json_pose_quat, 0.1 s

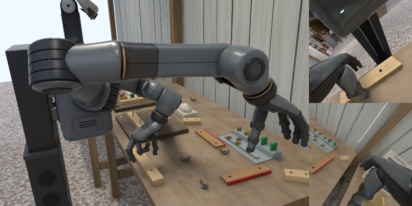R 423 -542 240, 0 0 -100, 100 0 0, 96, tips 17 -13 122, 29 106 123, 6 107 125, -18 107 121. L 222 -153 56, 0 0 -100, 100 4 0, 68, tips 16 -4 124, 27 -89 125, 6 -89 124, -13 -40 67. Base. Camera -14 -981 542, 31 89 -32, 94 -35 -6
{"right": {"position": [0.423, -0.542, 0.240], "rotation": [0.000, -0.708, -0.707, 0.000], "gripper": 0.096, "thumb": [0.017, -0.013, 0.122], "index": [0.029, 0.106, 0.123], "middle": [0.006, 0.107, 0.125], "ring": [-0.018, 0.107, 0.121]}, "left": {"position": [0.222, -0.153, 0.056], "rotation": [0.000, 0.694, 0.720, 0.002], "gripper": 0.068, "thumb": [0.016, -0.004, 0.124], "index": [0.027, -0.089, 0.125], "middle": [0.006, -0.089, 0.124], "ring": [-0.013, -0.040, 0.067]}, "base": [0.000, 0.000, 0.000]}

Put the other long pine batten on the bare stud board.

{"left": {"position": [0.222, -0.154, 0.054], "rotation": [0.001, 0.694, 0.720, 0.001], "gripper": 0.061, "thumb": [0.016, -0.009, 0.124], "index": [0.026, -0.084, 0.125], "middle": [0.006, -0.084, 0.124]}}
